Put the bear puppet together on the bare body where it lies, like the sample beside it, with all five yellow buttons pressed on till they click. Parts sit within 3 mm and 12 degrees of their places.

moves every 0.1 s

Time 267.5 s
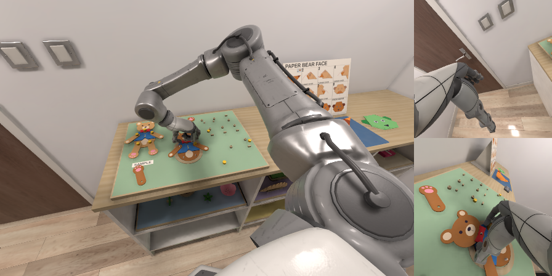C542 R480617370501600506598498518030t514519622i516582624m507547579r490543570e528527359 L354541277500600500558500418104t509510633i525388635m506387635r489387631e355545187 E465542

Rr500500501
hold
hold
R501492499
R501485499500501500500t500501500i500499500
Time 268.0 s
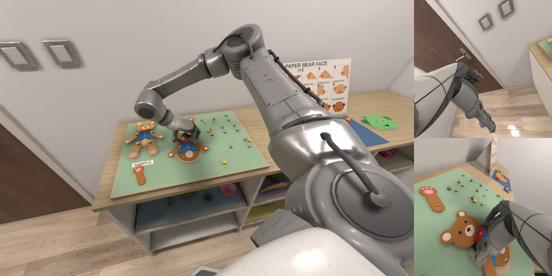C542 R480615370501600506598498518029t514519622i516582624m507547580r490543571e529526359 L354541277500600500558500418104t509510633i525388635m506387635r489387631e355546187 E465542

R502480499500507500500i500499500
R502480499500515500500t500504500i500497499m500500498r500500499
R502481499500521500500t500501500i500498500m500501500r499500500e497495498
R502483499500525500500t500499500i500499500e495492497
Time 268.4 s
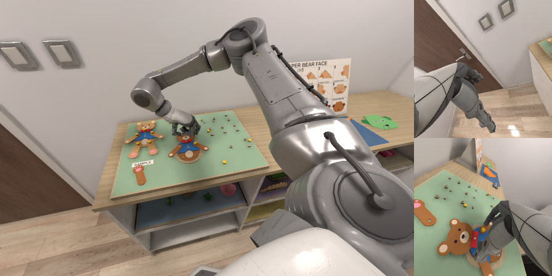C542 R481607370502600506600498495026t515521622i517580624m507547580r489543571e529523358 L354541277500600500558500418104t509510633i525388635m506387635r489387631e355545187 E465542

R502487498500525500500t500502499i501496499m500500499r500500499e496495498
R502492498500523501500t500499500i500499500m500499500r501500500e499500500
R503497498499525502500t500500501
R503498499500530502500t500501500m500500501r500500501
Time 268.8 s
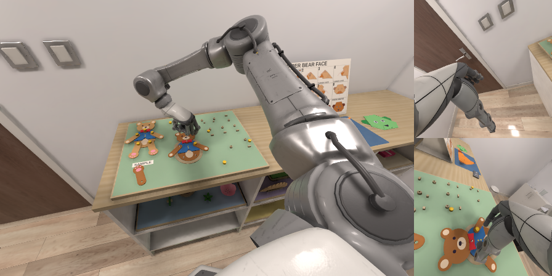C542 R481604369503600505591500458026t515521623i517578624m507547580r490543571e530522358 L354542277500600500558500418104t509510633i525388635m506387635r489387631e355546187 E465542

R503500498500535502500i500501500
R503500498500539502500
R504500497499542503500
R504499497499543503500
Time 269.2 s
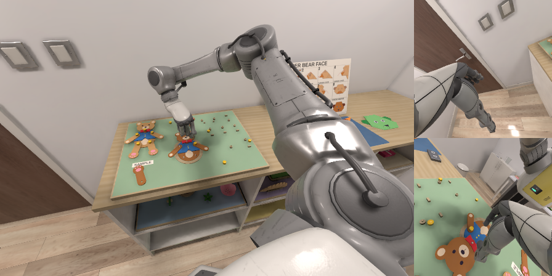C542 R482604368502600503554502416025t515522622i517579623m507547580r489543571e537527360 L354542276500600500558500418104t509510633i525388635m506387635r489387631e355546187 E465542

R504499497500543502500
R504500497500542502500
R504500497500542503500
R504500497499542503500
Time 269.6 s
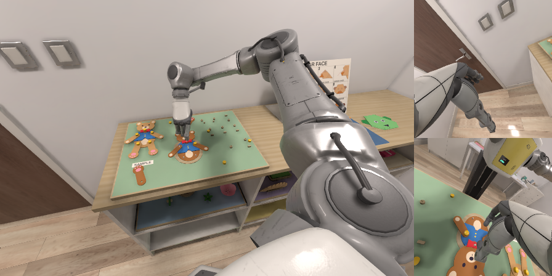C542 R483604367502600502495503400025t515522622i517579623m507547580r489543571e552529360 L354542276500600500558500418104t509510633i525388635m506387635r489387631e355546187 E465542

R504499497499543502500
R503499498499543502500
R503499501500543502500
R502499507500542502500e533494490
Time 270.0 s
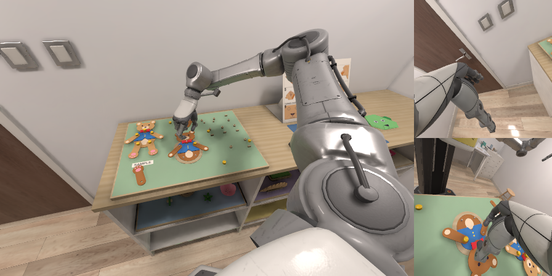C542 R483604367502600500444501417025t515522622i517579623m507547580r489543571e568528358 L354541277500600500558500418104t509510633i525388635m506387635r489387631e355546187 E465542

R500499520500542502500
R498499533500542502500
R497500547501543501500
R496500556501542501500
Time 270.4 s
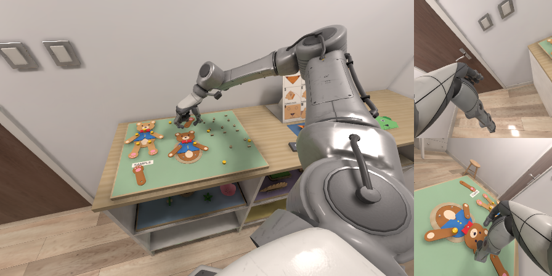C542 R482604383501600499404500473025t515522622i517579623m507547580r489543571e576526355 L354541277500600500558500418104t509510633i525388635m506387635r489387631e354546187 E465542

R495500558501540501500
R495500556502537500500
R496502547502530500500
R497506537502523500500
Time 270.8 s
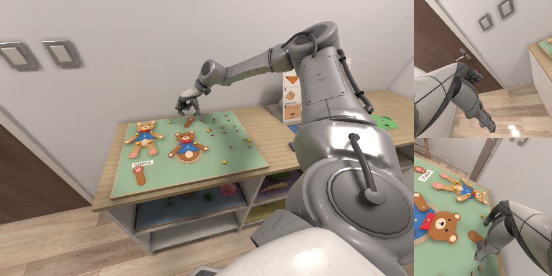C542 R480605405500600498402501521025t515522622i517579623m507547580r489543571e572525356 L354542277500600500558500418104t509510633i525388635m506387635r489387631e355546187 E465542

R498509524502514500500
R499509514502506500500
R500506506502502500500
hold
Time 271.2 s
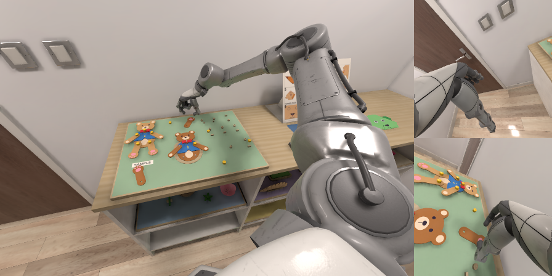C542 R480608411500600499405500531025t515522622i517579623m507547580r489543571e568526357 L354541277500600500558500418104t509510633i525388635m506387635r489387631e355546187 E465542

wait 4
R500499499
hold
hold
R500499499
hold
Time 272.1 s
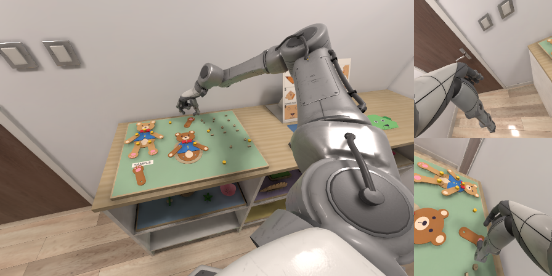C542 R479608410500600500405500530025t515522622i517579623m507547580r489543571e568526357 L354541277500600500558500418104t509510633i525388635m506387635r489387631e355546187 E465542

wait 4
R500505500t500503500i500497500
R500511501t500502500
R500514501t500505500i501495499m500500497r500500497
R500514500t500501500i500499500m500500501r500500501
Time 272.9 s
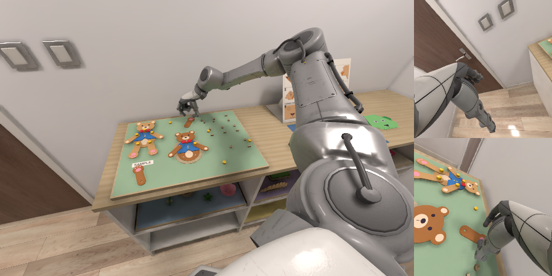C542 R479612411500600500405500530020t515525622i517576623m507547579r489543571e567529358 L354541277500600500558500418104t509510633i525388635m506387635r489387631e355546187 E465542

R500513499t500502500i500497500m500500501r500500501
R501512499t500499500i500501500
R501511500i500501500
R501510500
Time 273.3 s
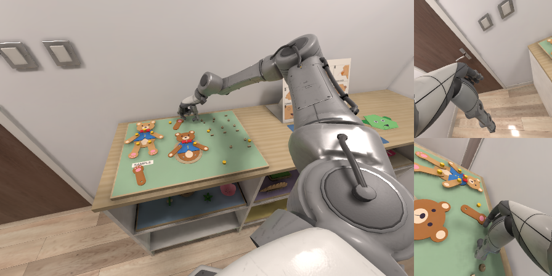C542 R479618411500600500405500530019t516525622i517575623m507547580r489543571e567532359 L354541277500600500558500418104t509510633i525388635m506387635r489387631e355546187 E465542

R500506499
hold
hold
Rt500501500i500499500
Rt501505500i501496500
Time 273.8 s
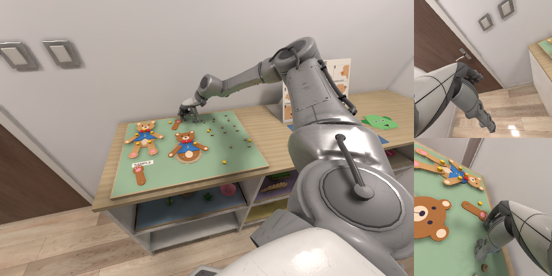C542 R479620411500600500405500530020t516525622i517576623m507547580r489543571e567533359 L354541277500600500558500418104t509510633i525388635m506387635r489387631e355546187 E465542

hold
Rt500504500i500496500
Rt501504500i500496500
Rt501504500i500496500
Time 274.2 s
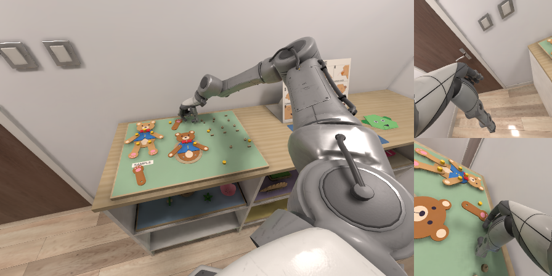C542 R479620411500600500405500530012t516531622i518571623m507547580r489543571e567533359 L354541277500600500558500418104t509510633i525388635m506387635r489387631e355546187 E465542

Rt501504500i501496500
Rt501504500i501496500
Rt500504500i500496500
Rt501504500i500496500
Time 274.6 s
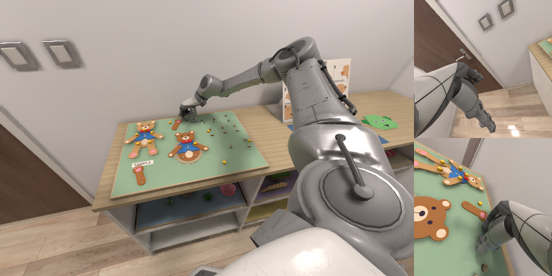C542 R479620411500600500405500530004t517536622i519566623m507547580r489543571e567533359 L354541277500600500558500418104t509510633i525388635m506387635r489387631e355546187 E465542

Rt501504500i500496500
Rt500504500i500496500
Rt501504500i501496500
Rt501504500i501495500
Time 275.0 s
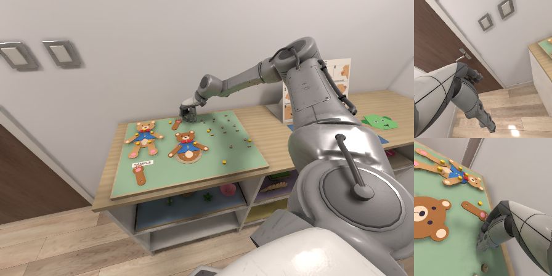C542 R479620411500600500405500530000t518541622i519562624m507547580r489543571e567533359 L354541277500600500558500418104t509510633i525388635m506387635r489387631e355546187 E465542

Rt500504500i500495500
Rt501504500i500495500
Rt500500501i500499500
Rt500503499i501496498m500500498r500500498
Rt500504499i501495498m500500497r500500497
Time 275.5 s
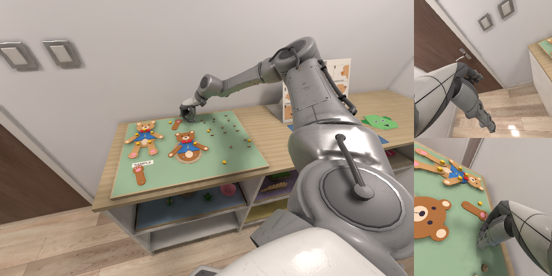C542 R479620411500600500405500530000t519545622i520558624m507547579r489543570e567533359 L354541277500600500558500418104t509510633i525388635m506387635r489387631e355546187 E465542

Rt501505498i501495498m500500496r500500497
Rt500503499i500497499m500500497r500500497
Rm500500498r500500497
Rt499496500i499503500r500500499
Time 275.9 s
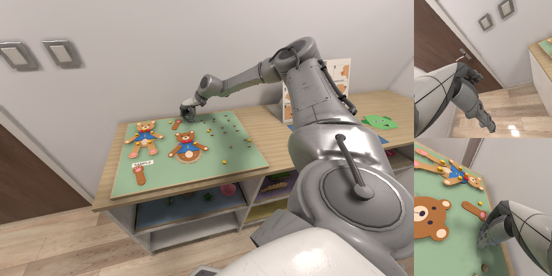C542 R479620411500600500405500530000t519545622i519557624m507547575r489543566e567533359 L354541277500600500558500418104t509510633i525388635m506387635r489387631e355546187 E465542

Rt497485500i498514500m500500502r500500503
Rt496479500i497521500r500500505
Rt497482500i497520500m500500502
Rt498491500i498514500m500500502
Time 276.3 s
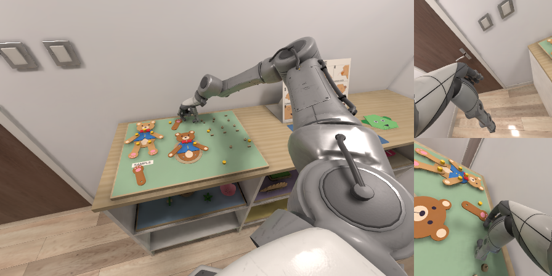C542 R479620411500600500405500530023t515524622i517579623m507547578r489543571e567533359 L354541277500600500558500418104t509510633i525388635m506387635r489387631e355546187 E465542

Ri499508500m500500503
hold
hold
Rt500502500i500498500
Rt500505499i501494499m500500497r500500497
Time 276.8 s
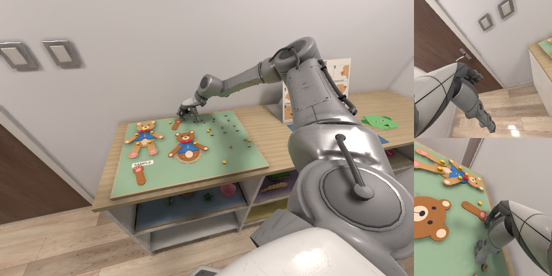C542 R479620411500600500405500530025t515524622i516582623m507547580r489543571e567533359 L354541277500600500558500418104t509510633i525388635m506387635r489387631e355546187 E465542

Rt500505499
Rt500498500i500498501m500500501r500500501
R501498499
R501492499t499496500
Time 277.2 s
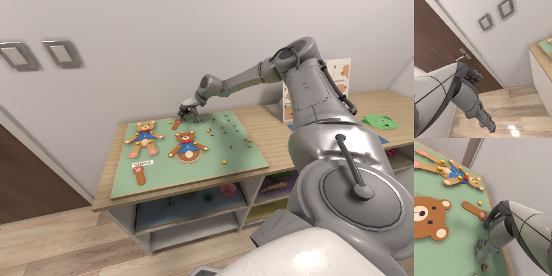C542 R479619411500600500405500530023t515523622i517579624m507547580r489543571e567533359 L354541277500600500558500418104t509510633i525388635m506387635r489387631e355546187 E465542

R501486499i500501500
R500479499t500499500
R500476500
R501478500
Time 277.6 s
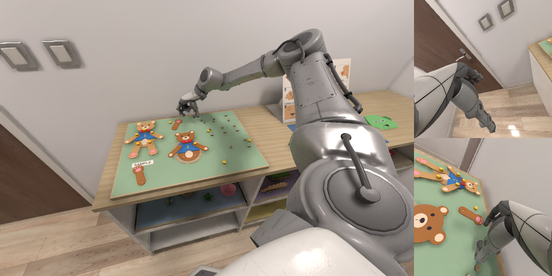C542 R479612411500600500405500530024t515522622i517579623m507547580r489544571e567529358 L354541277500600500558500418104t509510633i525388635m506387635r489387631e355546187 E465542

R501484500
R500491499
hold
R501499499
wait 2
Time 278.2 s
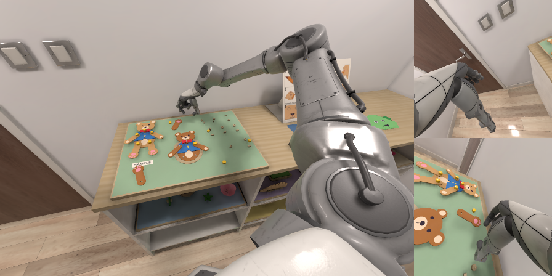C542 R479608411500600500405500530025t515522622i517579623m507547580r489544571e568526357 L354541277500600500558500418104t509510633i525388635m506387635r489387631e355546187 E465542

hold
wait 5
R497499492500498500500
R493499484500496500500
R488498472501493500500
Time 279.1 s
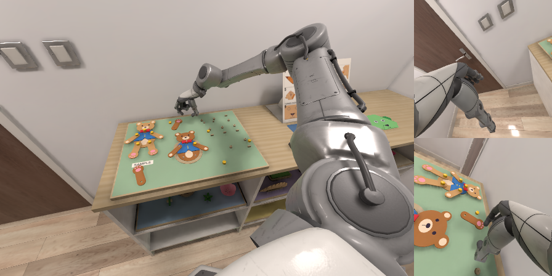C542 R477608407500600500404500527025t515522622i517579623m507547580r489544571e568526357 L354541277500600500558500418104t509510633i525388635m506387635r489387631e355546187 E465542

R484498462501490500500
R478497452500487500500
R475498444499484500500
R473498440499483500500e485492501
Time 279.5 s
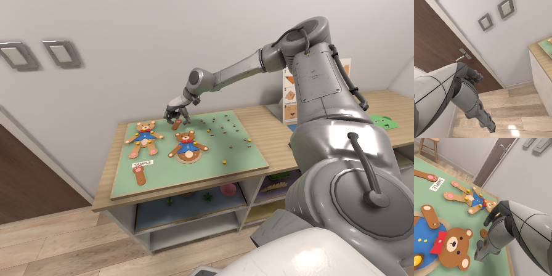C542 R468608386500600501400500507025t515522622i517579623m507547580r489544571e566523357 L354541277500600500558500418104t509510633i525388635m506387635r489387631e355546187 E465542

R473499439499483500500
R473498439500483500500
R473498439500483501500
R473498439499483500500
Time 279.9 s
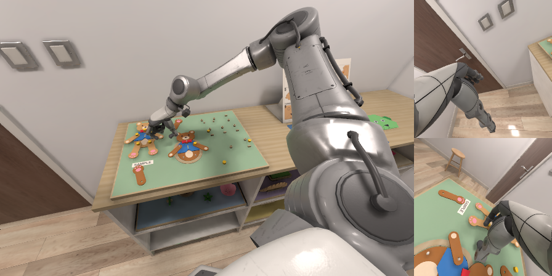C542 R456607361500600501402500482025t515522622i517579623m507547580r489544571e558519357 L354541277500600500558500418104t509510633i525388635m506387635r489387631e355546187 E465542

R473499439499484500500
R474499441499484500500
R476499446499485500500
R480499454500487501500
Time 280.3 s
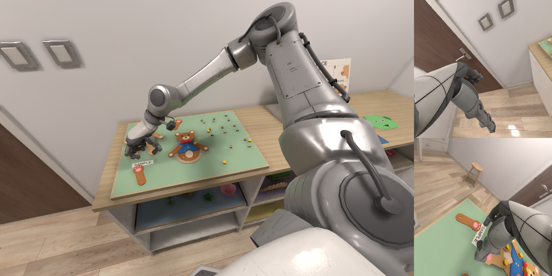C542 R446607338500600501408501461025t515522622i517579623m507547580r489544571e545517357 L354541277500600500558500418104t509510633i525388635m506387635r489387631e355546187 E465542

R484500462500490501500
R489501473499494500500
R493502483499497500500
R497502492
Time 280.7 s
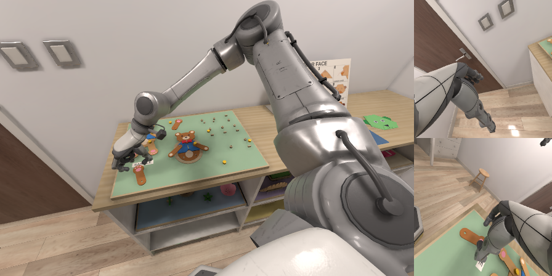C542 R441608328500600501411501454025t515522622i517579623m507547580r489544571e536516357 L354541277500600500558500418104t509510633i525388635m506387635r489387631e355546187 E465542

hold
R502499499
hold
hold
hold
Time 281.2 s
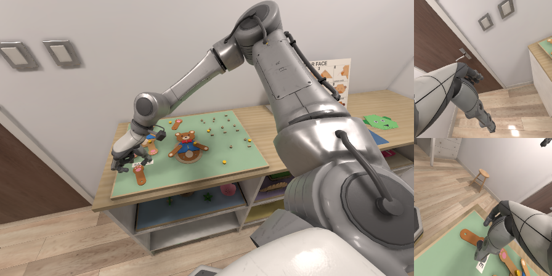C542 R441608327500600500411500454025t515522622i517579623m507547580r489544571e536516357 L354541277500600500558500418104t509510633i525388635m506387635r489387631e355546187 E465542

hold
hold
hold
hold
R502500500
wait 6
R501505501t500503500i500497500
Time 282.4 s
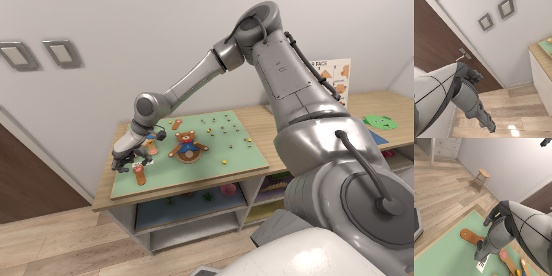C542 R441609327500600500411500454024t515522622i517579623m507547580r489544571e536516357 L354541277500600500558500418104t509510633i525388635m506387635r489387631e355546187 E465542

R500511501m500500499r500500499
R500514501t500501500i500499500m499500500r500499500
R501513501t500501500i500499500r500500501
R501513501t500504499i500496499m500500498r500500499
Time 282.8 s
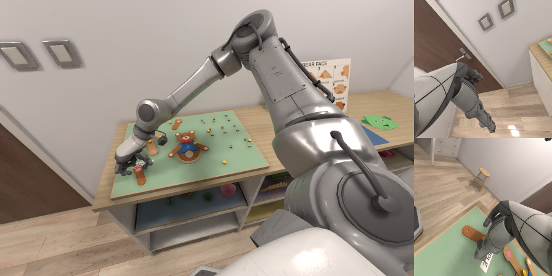C542 R441614328500600500411500454021t515525622i517577623m506547580r489543572e534520358 L354542277500600500558500418104t509510633i525388635m506387635r489387631e355546187 E465542

R501513500t500501500i500499500m501500500r500501500
R501512500
R502510499m500500501r500500501
R502506499
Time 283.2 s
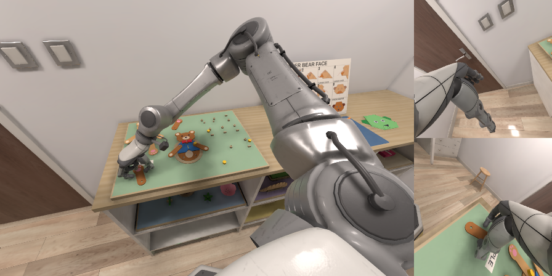C542 R441619328500600500411500454019t516526622i517576623m507547580r489544571e533523359 L354541277500600500558500418104t509510633i525388635m506387635r489387631e355546187 E465542

hold
hold
Rt500502500i500499500
Rt501505500i501496500
hold
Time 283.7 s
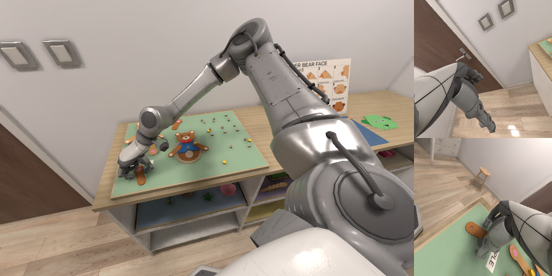C542 R441620328500600500411500454015t516529622i518574623m507547580r489544572e533524359 L354541277500600500558500418104t509510633i525388635m506387635r489387631e355546187 E465542

Rt501505500i501496500
Rt501505500i500496500
Ri500496500
Rt501505500i500496500
Rt500502499i500498499r500500499
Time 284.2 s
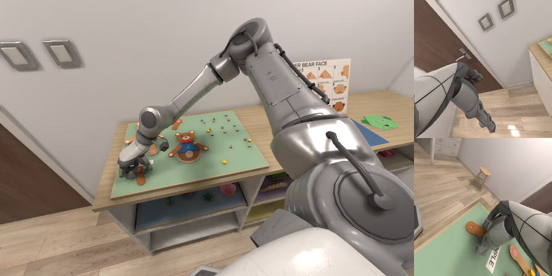C542 R441620328500600500411500454010t517533622i518571623m507547580r489544571e533524359 L354541277500600500558500418104t509510633i525388635m506387635r489387631e355546187 E465542

R501500500t500505498i500496498m500500497r500500497
Rt500505498
Ri501495499m500500496r500500497
Rm500500497r500500497
Rm500500497r500500497
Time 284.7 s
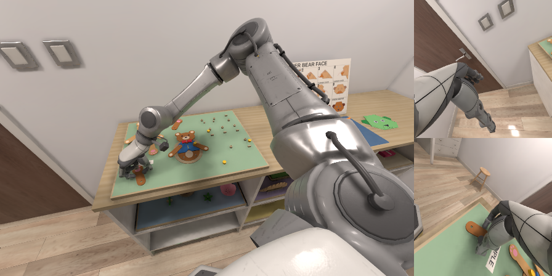C542 R441620328500600500411500454010t517533622i518571623m507547575r489544567e533524359 L354541277500600500558500418104t509510633i525388635m506387635r489387631e355546187 E465542

Rt500506499m500500497r500500497
hold
R501499500t500506498m500500497r500501497
R501496500
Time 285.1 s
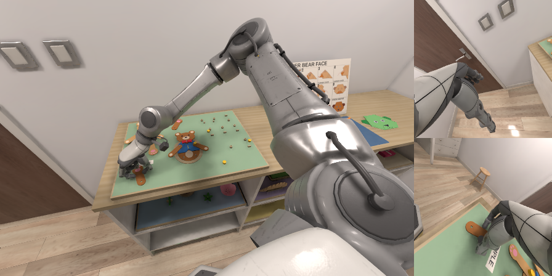C542 R441619328500600500411500454010t517533622i518571624m507547571r489544563e533524359 L354541277500600500558500418104t509510633i525388635m506387635r489387631e355546187 E465542

R501492500
R501487499t500505498m500501499r500501499
R502483499500499500500
R504479500500495500500
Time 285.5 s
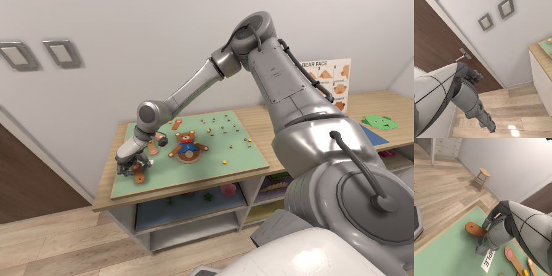C542 R441614328500600500412500453010t517533622i518571624m507548570r489545562e534521358 L354541277500600500558500418104t509510633i525388635m506387635r489387631e355546187 E465542

R506477502500489500500
R511478504500480500500
R516481505500471500500
R519487506499465500500
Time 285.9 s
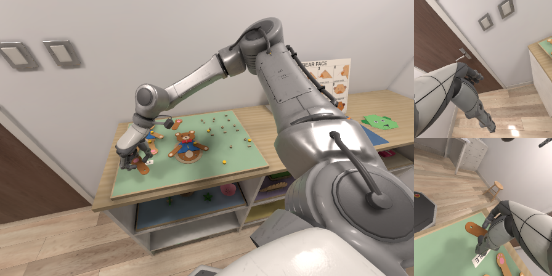C542 R446605330500600501432500427010t517533622i518571624m507548570r489545562e540523359 L354541277500600500558500418104t509510633i525388635m506387635r489387631e355546187 E465542

R520492506499461500500
R521496506500459499500
R521498506500458499500
R521500506500457499500
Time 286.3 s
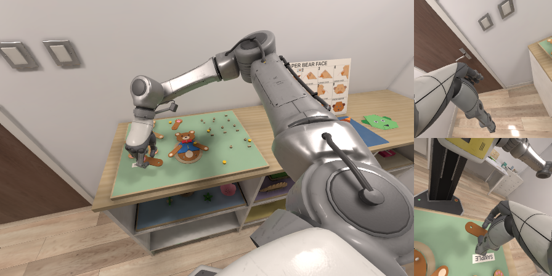C542 R454604333499600500484500401010t517533622i518571624m507548570r489545562e537529361 L354541277500600500558500418104t509510633i525388635m506387635r489387631e355546187 E465542

R521500506500457499500
R521500506500457499500
R521500505501457499500
R521500505501457499500
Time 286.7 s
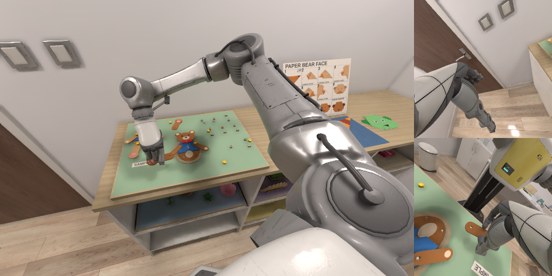C542 R462604335498600500545501410010t517533622i518571624m507548570r489545562e530531360 L354541277500600500558500418104t509510633i525388635m506387635r489387631e355545187 E465542

R521500506501457498500e481493495
R521500506501458498500e484491495
R521500506501458499500e489492496
R521501506501459499500e494492497
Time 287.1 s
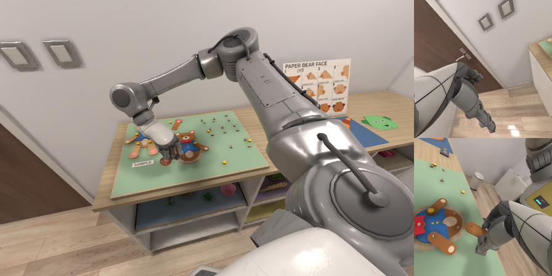C542 R471604338499600500588501452010t517533622i518571624m507548570r489545562e525528358 L354542277500600500558500418104t509510633i525388635m506387635r489387631e355546187 E465542

R520502506501462499500e496492497
R518509505501469499500e498497499
R516516505501476499500e501502501
R513517504500484499500t500505499i501494497
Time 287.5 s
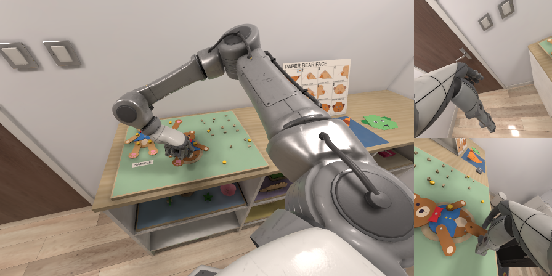C542 R477609340500600500600500491010t517533622i518571624m507548570r489545562e526526358 L354542277500600500558500418104t509510633i525388635m506387635r489387631e355546187 E465542

R509514502500491500500
R505508501500496500500
hold
hold
hold
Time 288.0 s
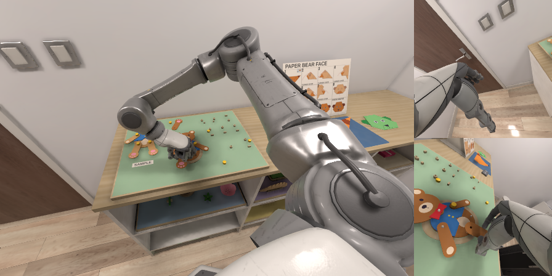C542 R479612341500600500600500497010t517533623i518570623m507548570r489545562e526527359 L354542277500600500558500418104t509510633i525388635m506387635r489387631e355546187 E465542

hold
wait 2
R501503498503501500500
R501506498505502501500
R501508498506503501500
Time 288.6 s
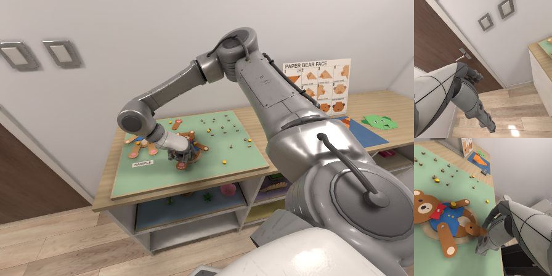C542 R479613341499600504600501495010t517533623i518570623m507548570r489545562e525528358 L354542277500600500558500418104t509510633i525388635m506387635r489387631e355546187 E465542

R501508498505502501500
R501508498
R501507499501501500500
R501507500
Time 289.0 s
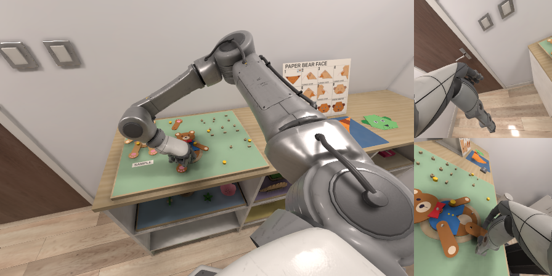C542 R479617340500600508600501493010t517533623i518570623m507548570r489545562e523529358 L354542277500600500558500418104t509510633i525388635m506387635r489387631e355546187 E465542

R501506500
hold
hold
hold
Rt500503499i500497499
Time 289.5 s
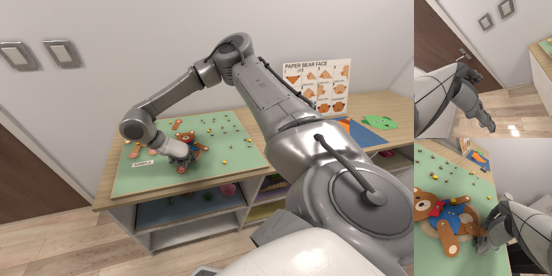C542 R479618340499600508600501493010t517533623i518570623m507548570r489545562e523530359 L354542277500600500558500418104t509510633i525388635m506387635r489387631e355546187 E465542

Rt500499500i500499500
Ri500501500
Rt500499500
Rt500497500i500503500m500500502r500499501
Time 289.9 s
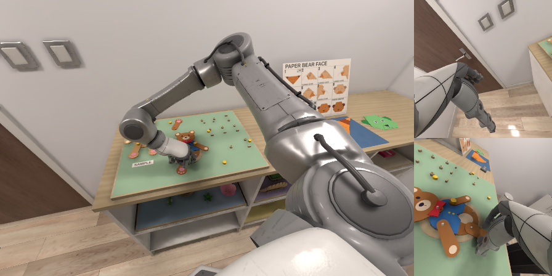C542 R479618340499600508600501493012t517532623i518571623m507548570r489545562e523530359 L354542277500600500558500418104t509510633i525388635m506387635r489387631e355546187 E465542

Rt499495500i499504500m500499506r500499505
Ri499502500m500500506r500499506
Rm500500506r500499506
Rm500500504r500499504
